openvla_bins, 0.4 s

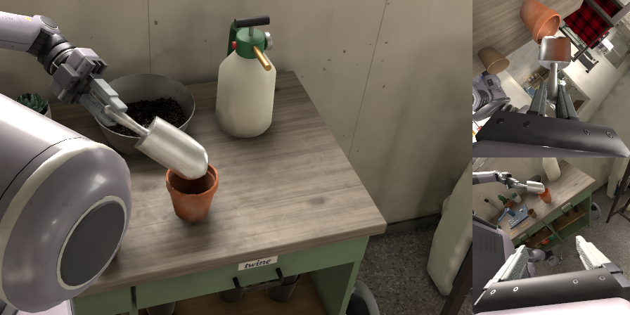R 47 230 675, -23 -4 97, 94 24 23, 94. L -218 -79 1176, 69 69 -21, 61 -72 -34, 21. Camera 1783, 6 -73 -69

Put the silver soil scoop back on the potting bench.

128 128 128 128 128 128 255 139 126 122 172 157 125 0
